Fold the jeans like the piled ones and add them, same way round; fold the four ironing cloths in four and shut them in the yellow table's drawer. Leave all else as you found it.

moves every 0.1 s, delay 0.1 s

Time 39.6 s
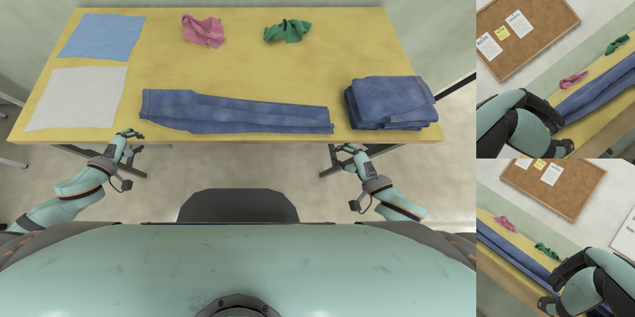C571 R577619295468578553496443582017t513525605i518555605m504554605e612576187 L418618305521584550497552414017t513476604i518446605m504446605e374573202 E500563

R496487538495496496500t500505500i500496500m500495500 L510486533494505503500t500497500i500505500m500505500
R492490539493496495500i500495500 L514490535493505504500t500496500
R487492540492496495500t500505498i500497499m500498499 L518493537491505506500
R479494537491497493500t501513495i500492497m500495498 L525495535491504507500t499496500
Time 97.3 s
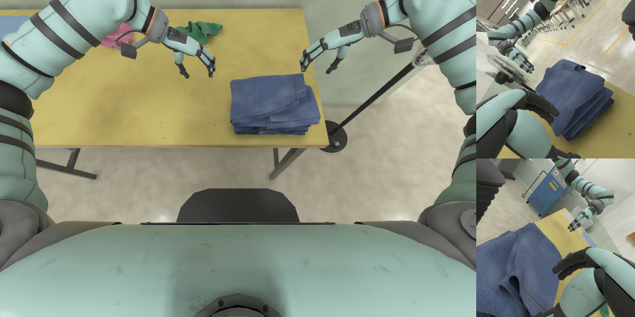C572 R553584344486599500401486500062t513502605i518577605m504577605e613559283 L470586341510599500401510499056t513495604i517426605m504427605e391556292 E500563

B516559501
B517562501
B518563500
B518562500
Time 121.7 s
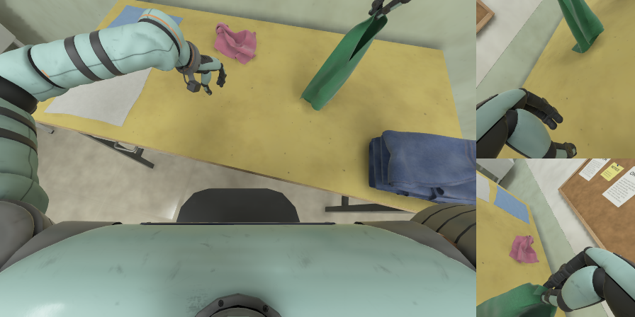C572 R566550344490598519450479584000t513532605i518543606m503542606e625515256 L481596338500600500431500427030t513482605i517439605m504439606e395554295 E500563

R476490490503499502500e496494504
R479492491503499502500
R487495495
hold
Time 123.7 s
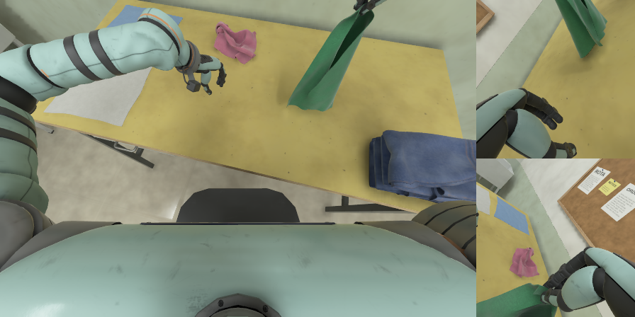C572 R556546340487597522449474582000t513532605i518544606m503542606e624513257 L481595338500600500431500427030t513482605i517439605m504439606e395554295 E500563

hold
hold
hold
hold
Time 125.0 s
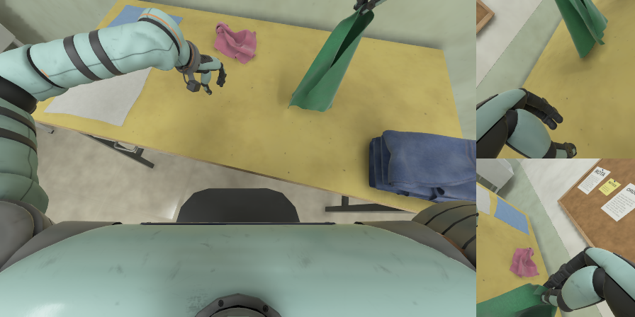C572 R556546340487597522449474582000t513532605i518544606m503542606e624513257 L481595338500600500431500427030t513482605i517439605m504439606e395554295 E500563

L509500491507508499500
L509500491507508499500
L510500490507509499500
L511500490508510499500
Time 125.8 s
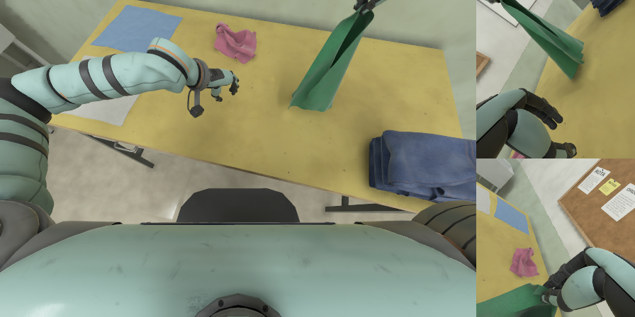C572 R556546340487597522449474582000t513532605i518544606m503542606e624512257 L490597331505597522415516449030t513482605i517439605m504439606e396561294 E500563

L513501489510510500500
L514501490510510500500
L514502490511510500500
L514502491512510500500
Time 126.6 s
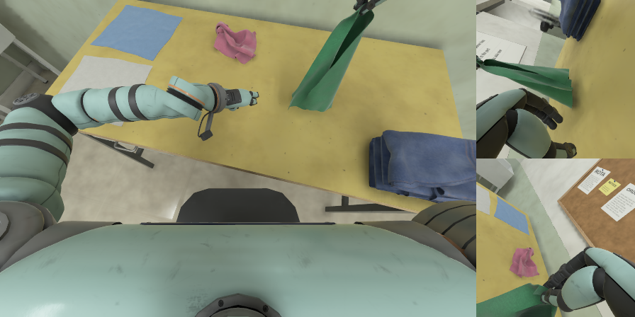C572 R556546340487597522449474582000t513532605i518544606m503542606e624512257 L503599324515585550405526485030t513482605i517439605m504439606e401571294 E500563

L513503494513509500500
L512502495513508501500
L511502495514507501500
L510502495514507501500
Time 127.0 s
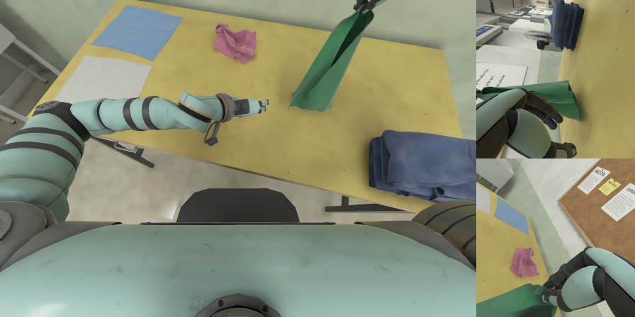C572 R556546340487597522449474582000t513532605i518544606m503542606e624512257 L510600323522574564404526504030t513482605i517439605m504439606e404576294 E500563

L509502496514507502500
L509502496514507502500
L509502496513507502500
L509503497513506502500
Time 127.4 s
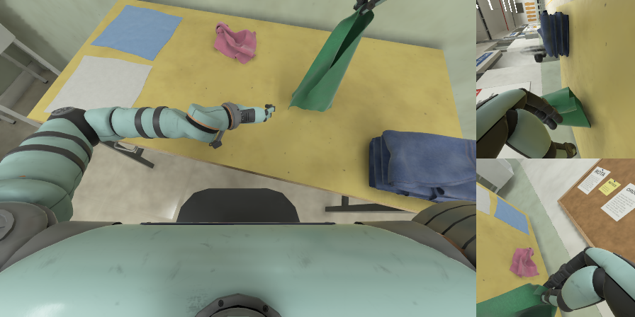C572 R556546340487597522449474582000t513532605i518544606m503542606e624512257 L515601322528559576404521519030t513482605i517439605m504439606e407580293 E500563

L509502498513506501500
L509502497513506501500
L509503497513505502500
L510503497512505502500
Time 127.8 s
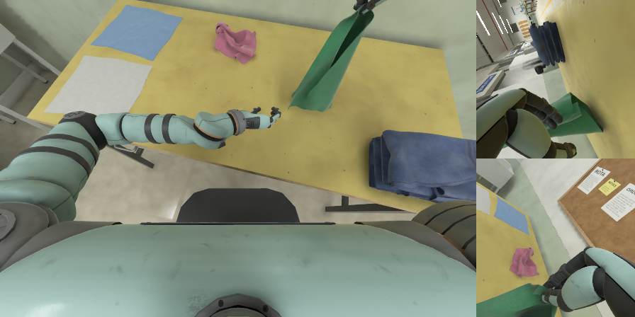C572 R556546340487597522449474582000t513532605i518544606m503542606e624512257 L519602321534544583406513532030t513482605i517439605m504439606e410583292 E500563

L513503497511505502500
L515503498511504502500
L519504498509504501500
L523506499507503501500
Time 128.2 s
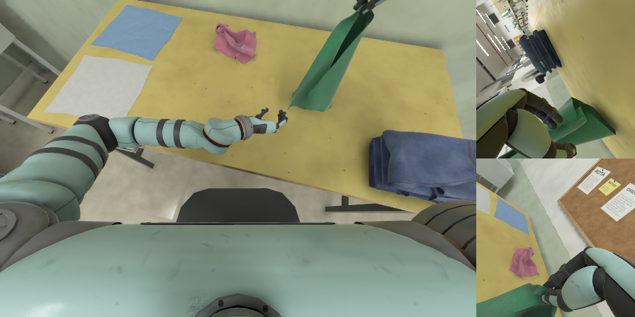C572 R556546340487597522449474582000t513532605i518544606m503542606e624512257 L526604321539530587408503540030t513482605i517439605m504439606e414586292 E500563

L523505505504502500500
L519504511
L510501508
L502499502500500500500
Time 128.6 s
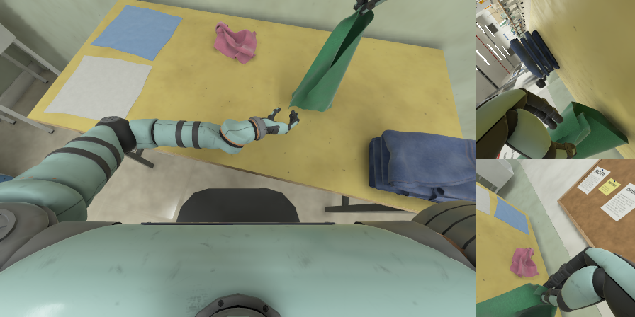C572 R556546340487597522449474582000t513532605i518544606m503542606e624512257 L535607324542524588410500543030t513482605i517439605m504439606e424589293 E500563

hold
hold
hold
L499498499
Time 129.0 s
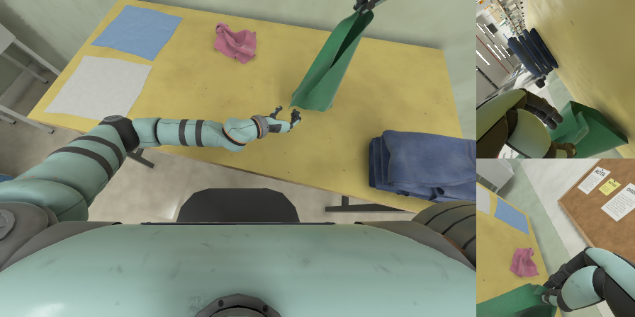C572 R556546340487597522449474582000t513532605i518544606m503542606e624512257 L536607324542524588410500543030t513482605i517439605m504439606e425589294 E500563

hold
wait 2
L502499505
L505501511
L507503514
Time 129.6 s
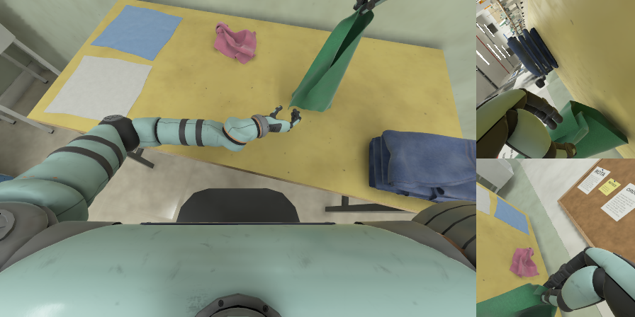C572 R556546340487597522449474582000t513532605i518544606m503542606e624512257 L537607325542524588410500543030t513482605i517439605m504439606e425588294 E500563

L508503515
L508502514
L506502511
L503500506
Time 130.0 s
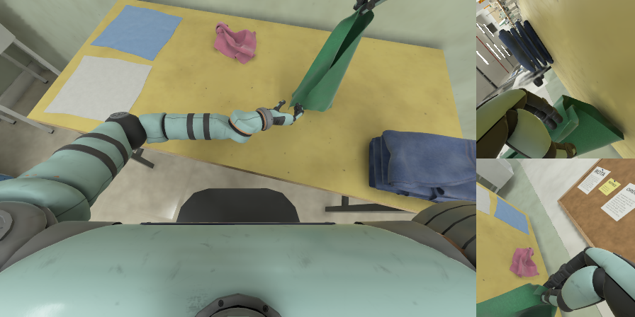C572 R556546340487597522449474582000t513532605i518544606m503542606e624512257 L541609332542524588410500543030t513482605i517439605m504439606e429587295 E500563

hold
hold
hold
Lt500495500i500505500m500506500
hold
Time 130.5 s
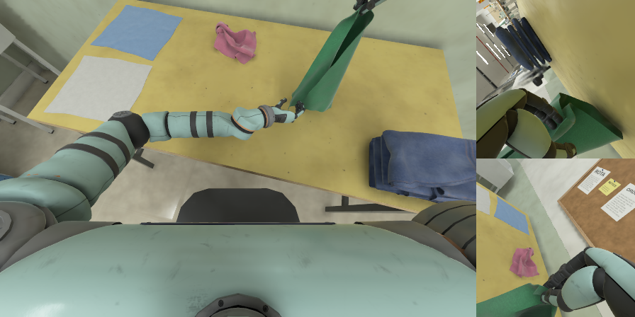C572 R556546340487597522449474582000t513532605i518544606m503542606e624512257 L542609334542524588410500543030t513482605i517439605m504439606e431587296 E500563

Lt500495500i500505500m500506499
Lt500495500i500506500m500506499
Lt500496500i501505500m500506500
Lt500496500i501506500
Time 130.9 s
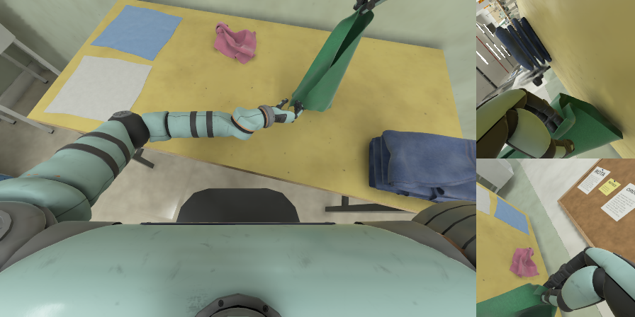C572 R556546340487597522449474582000t513532605i518544606m503542606e624512257 L542609334542524588410500543019t513477605i517445606m504446605e431587296 E500563

Lt500495500i500506500m500505500
Lt500495500i500506500m500506500
Lt500495500i500506500m500506500
Lt500495500i500506500m500505500
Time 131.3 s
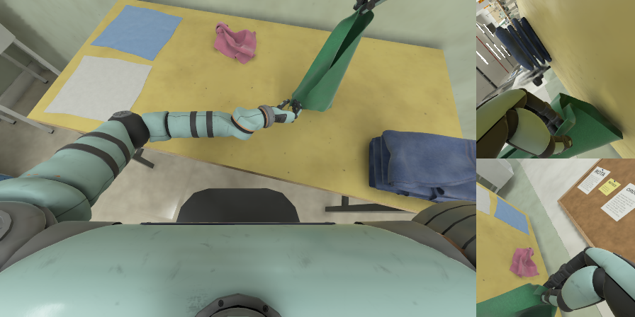C572 R556546340487597522449474582000t513532605i518544606m503542606e624512257 L542609334542524588410500543007t513471605i518452606m504452606e431587296 E500563

Lt500495500i500506499m500506500
Lt500495500i500507499m500506500
Lt500493499m500506499
Lt500491497i499506498m500504498
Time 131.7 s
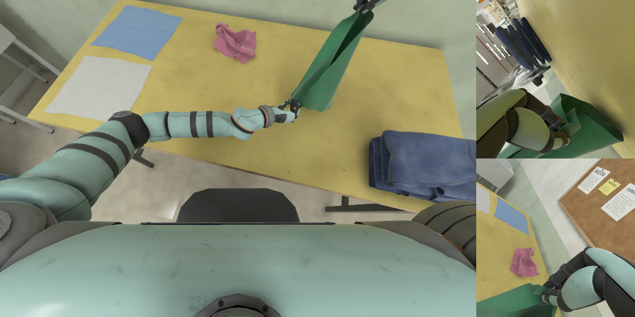C572 R556546340487597522449474582000t513532605i518544606m503542606e624512257 L542609334542524588410500543000t513469606i518456606m504457607e431587296 E500563

Lt502476490i497515493m500509494
Lt504464482i496522488m501513492
Lt505461478i496525486m502514491
hold
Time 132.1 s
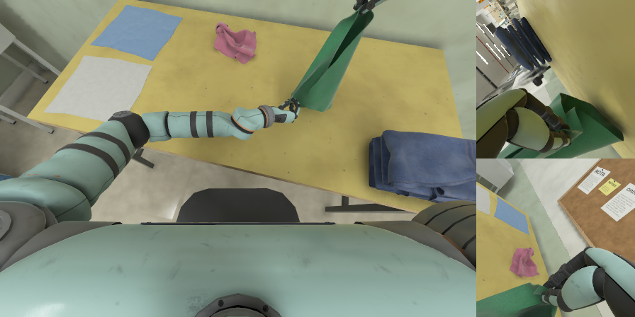C572 R556546340487597522449474582000t513532605i518544606m503542606e624512257 L542609334542524588410500543000t512469606i519458606m501459606e431587296 E500563

Lt505461478
Lm502514492
hold
hold
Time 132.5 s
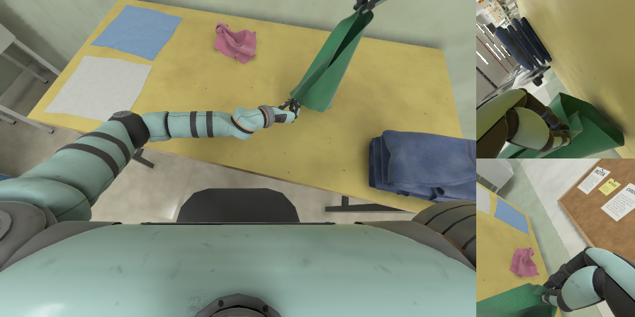C572 R556546340487597522449474582000t513532605i518544606m503542606e624512257 L542609334542524588410500543000t512469606i518458606m503459606e431587296 E500563

hold
hold
hold
hold
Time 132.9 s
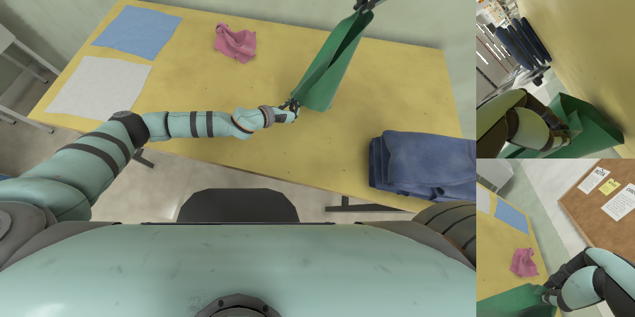C572 R556546340487597522449474582000t513532605i518544606m503542606e624512257 L542609334542524588410500543000t512469606i518458606m503460606e431587296 E500563

hold
hold
hold
B498501495
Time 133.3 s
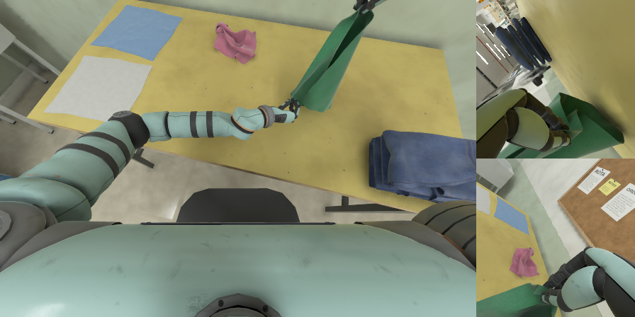C572 R556546340487597522449474582000t513532605i518544606m503542606e624512257 L542609334542524588410500543000t512469606i518458606m503460606e431587296 E500563

B493504482
B486507464
B481510450
B478512445
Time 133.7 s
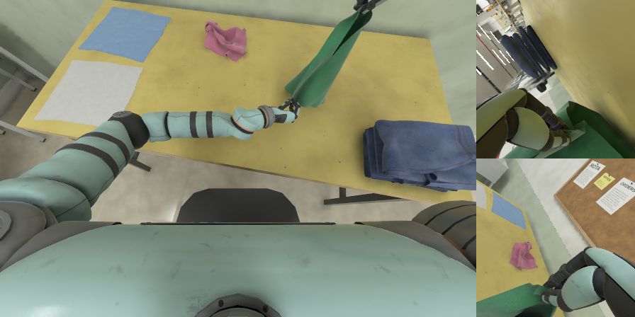C572 R556547339487597522449474582000t513532605i518544606m503542606e623512259 L541609333542524588410500543000t512469606i518458606m503460606e429587294 E500563

B479511447
B483508457
B490505473
hold
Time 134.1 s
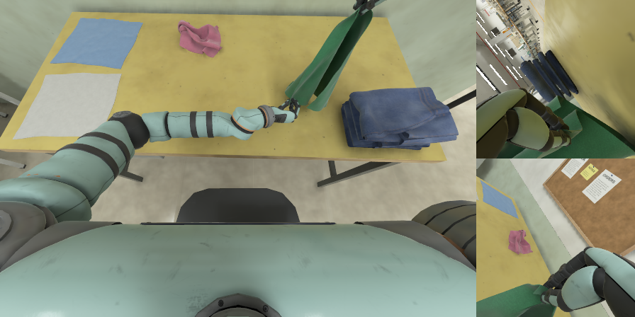C571 R556546341487596523449473582000t513532605i518544606m503542606e624513261 L542609335542524588410500543000t512469606i518457606m503459606e430587297 E500563

hold
hold
L499498498
hold
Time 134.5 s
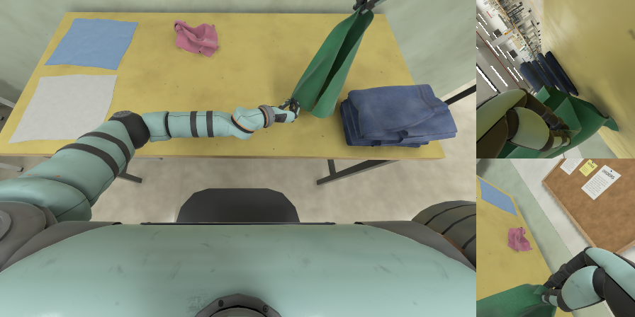C572 R556547340486597522449474582000t513532605i518544606m503542606e624512257 L542610334542524588410500543000t512469606i518457606m503459606e431587295 E500563

hold
hold
hold
hold
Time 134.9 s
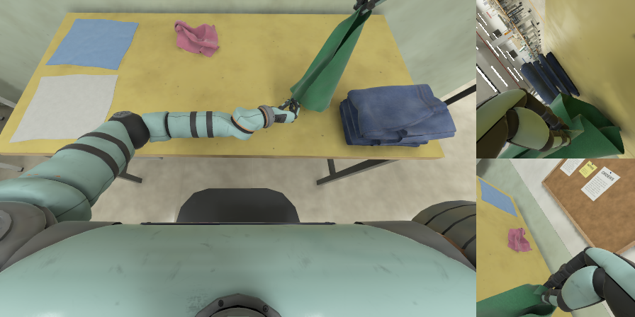C572 R556546340487596522449474582000t513532605i518544606m503542606e624512257 L541609334542524588410500543000t512469606i518457606m503459606e431587296 E500563

hold
hold
hold
hold
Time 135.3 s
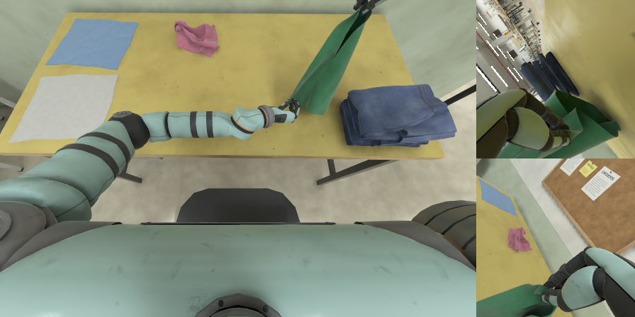C572 R556546340486597522449474582000t513532605i518544606m503542606e624512257 L541609334542524588410500543000t512469606i518457606m503459606e431587296 E500563

hold
hold
hold
hold
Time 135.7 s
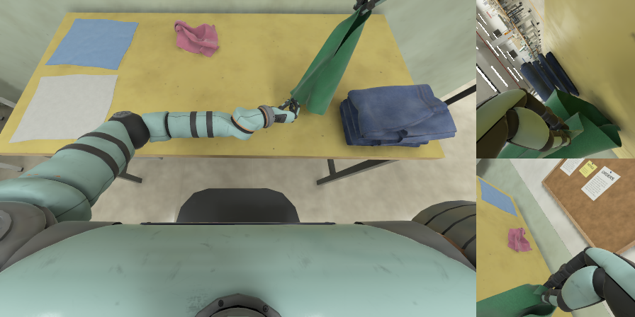C572 R556546340486597522449474582000t513532605i518544606m503542606e624512257 L541609334542524588410500543000t512469606i518457606m503459606e431587296 E500563

hold
hold
hold
hold
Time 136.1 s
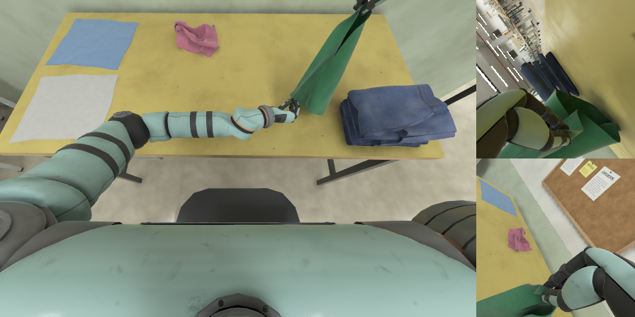C572 R556546340486597522449474582000t513532605i518544606m503542606e624512257 L541609334542524588410500543000t512469606i518457606m503459606e431587296 E500563

hold
hold
hold
hold
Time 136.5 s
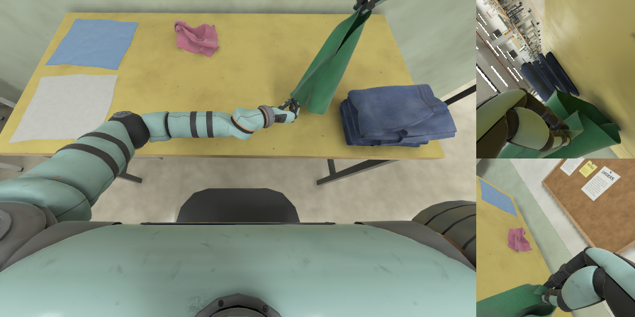C572 R556546340486597522449474582000t513532605i518544606m503542606e624512257 L541609334542524588410500543000t512469606i518458606m503459606e431587296 E500563

hold
hold
hold
hold
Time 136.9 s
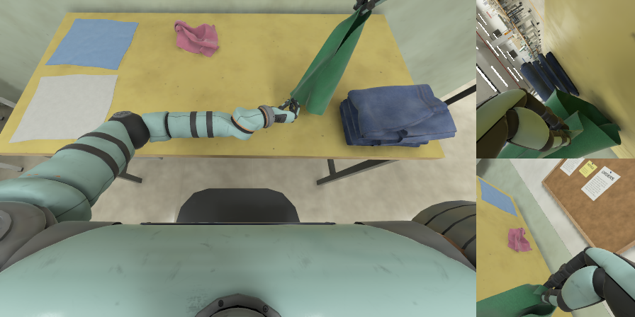C572 R556546340486597522449474582000t513532605i518544606m503542606e624512257 L541609334542524588410500543000t512469606i518458606m503459606e431587296 E500563

hold
R499498500501498500500 L494495501498497502500
R498498502501496500500 L488491504495494504500
R498499503501495500500 L485489506493493505500
R498499504501495500500 L485487506493492506500
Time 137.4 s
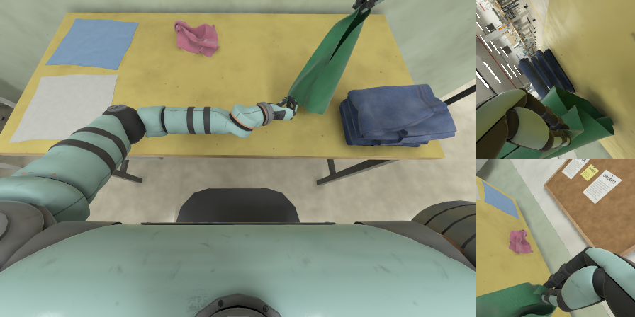C572 R556546341485596523446473580000t513532605i518544606m503542606e624513258 L538608335536530588407499538000t512469606i518458606m503459606e429584298 E500563

R498499504502494500500 L483486507492492507500
R498499505502494500500 L481484508491492507500
R497499505502493499500 L478482508490492506500
R496499506502492499500 L476481509489492505500
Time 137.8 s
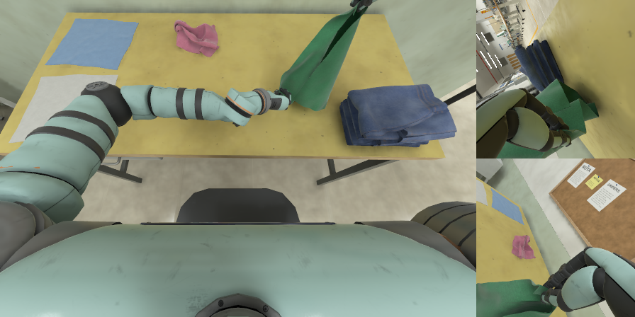C572 R555547344483596523439471574000t513532605i518544606m503542606e623513259 L530602339521545587404493527000t512469606i518458606m503459606e427573303 E500563

R495499507502492500500 L473479511488493504500
R495499508502492500500 L471477512487494504500
R495500507502492499500 L470476511487496502500
R495499507503492499500 L470476511487498499500
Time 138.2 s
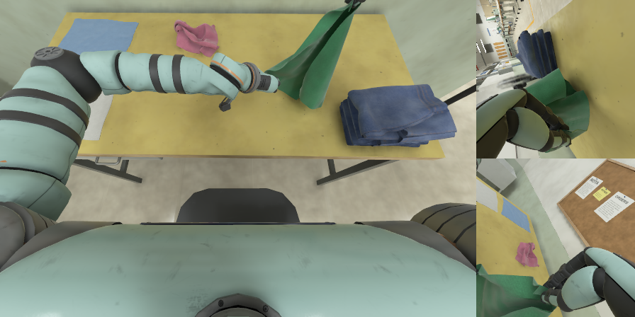C572 R554547347481595524430470564000t513532605i518544606m503542606e622514263 L518594344510561579402491519000t512469606i518458606m503460606e420557307 E500563

R494499507503492500500 L469476510487500498500
R493500507503492500500 L468476510487500498500
R492500507503493499500 L468476510487500497500
R492500507503493499500 L469476510487501497500
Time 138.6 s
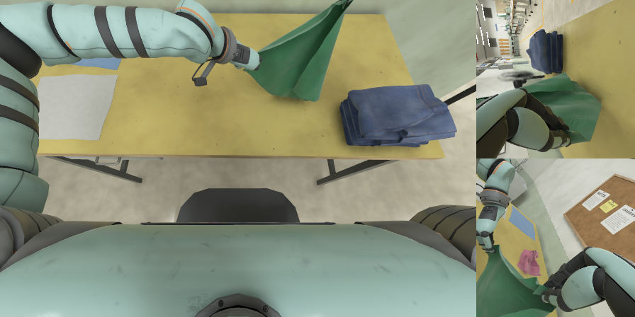C572 R551548351479594525422468554000t513533605i518544606m503542606e621516268 L504584348511575565402498519000t512469606i518458606m503459606e409541305 E500563

R492500508503492499500 L471474511487501497500
R493500508503492499500 L473473511486500496500
R494500508503492499500 L477472511486500496500
R495500507503492498500 L481471511486501496500
